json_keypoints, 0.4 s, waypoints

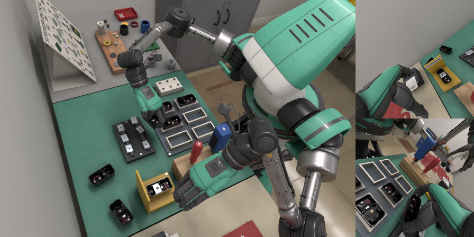R 553 -133 886, 2 1 -100, -29 96 0, 75, tips 15 -1 124, 24 89 125, 7 89 125, -10 42 56, -22 42 51. L 570 189 1002, 0 1 -100, -100 -1 0, 96, tips 15 12 123, 21 -106 124, 4 -106 125, -13 -107 122, -28 -104 102. Base. Camera 775 337 1584, -35 -49 -80, -89 45 11
{"right": {"points": [550.4, -133.5, 1006.3, 567.0, -178.0, 886.3, 539.7, -87.1, 886.4], "thumb": [15.3, -0.6, 124.5], "index": [23.8, 89.3, 125.4], "middle": [6.7, 89.5, 125.1], "ring": [-10.0, 42.2, 56.0], "little": [-21.9, 42.0, 50.9]}, "left": {"points": [569.8, 187.7, 1122.1, 511.8, 188.5, 1002.1, 627.8, 189.1, 1002.1], "thumb": [15.1, 12.0, 123.1], "index": [21.1, -105.7, 124.2], "middle": [4.0, -106.2, 125.3], "ring": [-12.5, -106.9, 121.5], "little": [-28.1, -104.4, 102.2]}, "base": [0.0, 0.0, 0.000]}

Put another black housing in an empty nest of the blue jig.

{"right": {"points": [460.9, -128.9, 1006.3, 493.2, -153.0, 886.4, 430.3, -103.2, 886.3], "thumb": [15.9, 17.4, 124.7], "index": [23.0, 81.0, 125.6], "middle": [6.3, 79.4, 124.1], "ring": [-10.1, 42.4, 55.8], "little": [-21.4, 41.6, 51.1]}, "left": {"points": [569.6, 187.9, 1122.6, 511.7, 188.7, 1002.5, 627.7, 189.4, 1002.7]}, "base": [-0.2, 0.0, 0.000]}
